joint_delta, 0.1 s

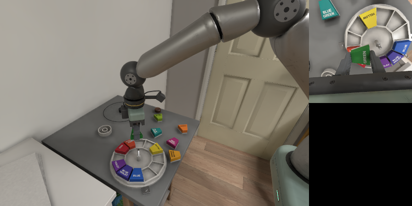R joints -10 41 10 83 -8 56 -20, 614 171 918, 1 0 -100, -68 74 -1, 39. Torso joints 494. Base. Camera 353 525 1302, 40 -76 -51, -88 -48 3

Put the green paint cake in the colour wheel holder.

R516451558602464460340497 B500500500
